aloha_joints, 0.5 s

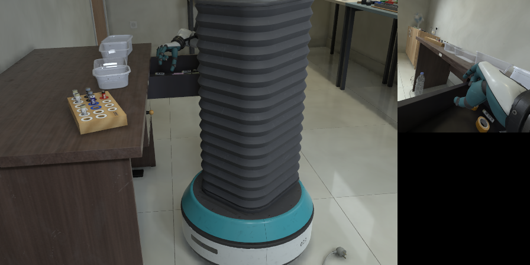R joints -58 33 64 12 71 36, 16 -438 707, 56 33 -76, 82 -9 56, 38, tips 15 10 125, 15 83 126, 6 44 74, -10 40 66, -21 39 60. Torso joints 343. Base. Camera 1106 797 1141, -65 -63 -42, -68 73 -3
[-1.010, 0.575, 1.116, 0.205, 1.235, 0.620, 0.40, 0.015, 0.010, 0.125, 0.015, 0.083, 0.126, 0.006, 0.044, 0.074, -0.010, 0.040, 0.066, -0.021, 0.039, 0.060, 0.343, 0.000, 0.000, 0.000]

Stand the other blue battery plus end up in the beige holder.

[-0.970, 0.572, 0.950, 0.415, 0.823, 1.040, 0.39, 0.015, 0.010, 0.125, 0.015, 0.083, 0.126, 0.006, 0.044, 0.074, -0.009, 0.040, 0.066, -0.021, 0.039, 0.060, 0.343, 0.000, 0.000, 0.000]
